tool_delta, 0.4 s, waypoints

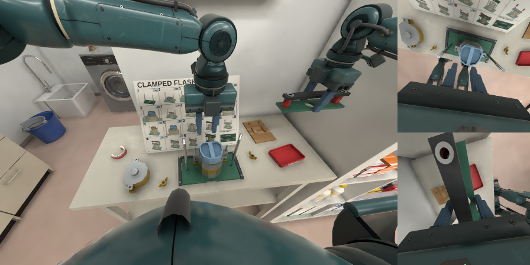R 371 256 386, 1 100 0, 11 0 -99, 52. L 21 263 272, -2 100 -1, 99 2 11, 30. Base. Head -7 46. Camera 501, 0 72 70, 100 0 0

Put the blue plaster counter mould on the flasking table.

R499501496500500500488 L501523586499501500500 B500500500 E501500
